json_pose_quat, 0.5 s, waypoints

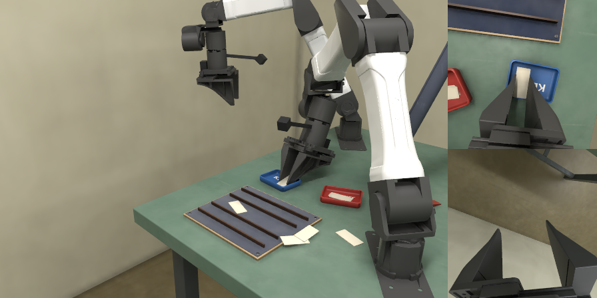R 399 -296 915, -4 0 -100, 3 100 0, 75. L 239 32 818, 28 30 -91, 73 -69 0, 21. Camera 237 858 1212, 16 -92 -37, -99 -16 -2
{"right": {"position": [0.399, -0.296, 0.915], "rotation": [0.021, -0.016, -1.000, -0.002], "gripper": 0.075}, "left": {"position": [0.239, 0.032, 0.818], "rotation": [0.082, -0.898, -0.387, -0.194], "gripper": 0.021}}

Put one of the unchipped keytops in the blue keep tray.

{"left": {"position": [0.242, 0.033, 0.818], "rotation": [0.101, -0.885, -0.381, -0.246], "gripper": 0.018}}
